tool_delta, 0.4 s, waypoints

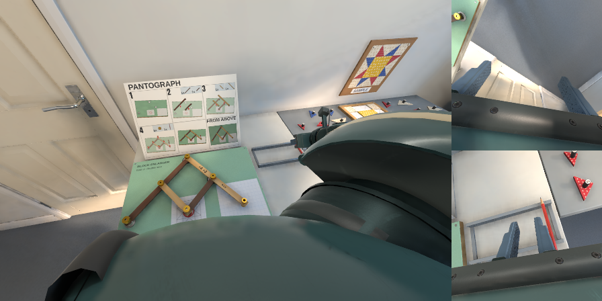R 283 440 432, -9 76 65, 99 0 13, 26. L -531 201 24, 0 100 0, -82 0 -57, 110. Base. Head -35 49. Camera 530, 0 75 66, 100 0 0

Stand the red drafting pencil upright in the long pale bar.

R485540524504507495500 L500500500500500500500 B500500500
